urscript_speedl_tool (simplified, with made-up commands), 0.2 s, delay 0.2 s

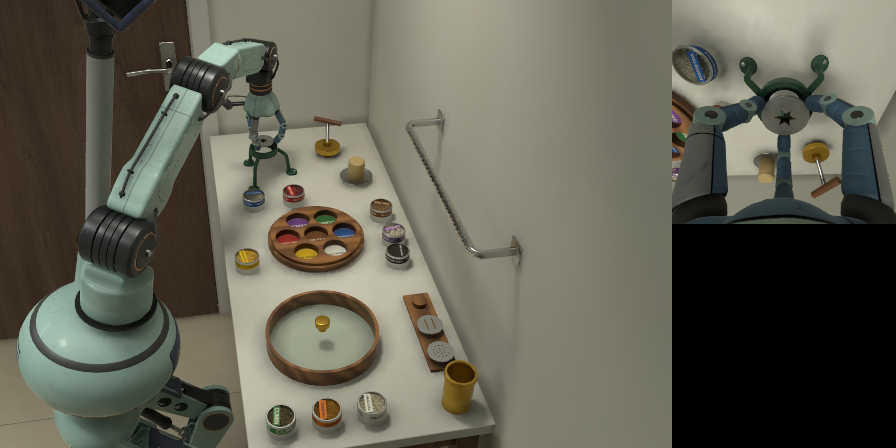R -180 1128 1797, -1 100 0, 35 0 94, 54, tips 0 -33 147, 31 18 147, -31 18 147. Base. Camera 1247, 1 62 78, 100 -2 0

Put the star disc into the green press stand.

speedl(in_tool([0.000, 0.000, 0.008, 0.00, 0.00, 0.00]), a=5)
rq_move(186)
set_thumb([0.000, 0.000, 0.000])
set_index([0.000, 0.000, 0.000])
set_middle([0.000, 0.000, 0.000])
set_base([0.000, 0.000, 0.00])
